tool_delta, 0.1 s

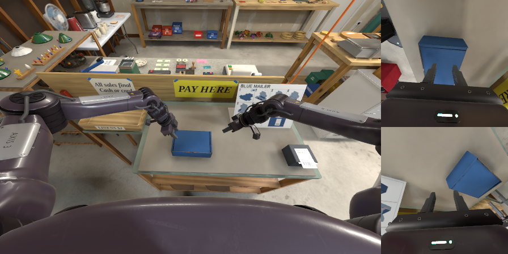R 211 591 396, -36 90 24, -80 -17 -57, 45. L -82 614 381, 30 95 3, 4 -4 100, 40. Base. Head 0 55. Camera 773, 0 82 57, 100 0 0

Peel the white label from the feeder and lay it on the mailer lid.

R532470469486480486496 L499528505504501500480
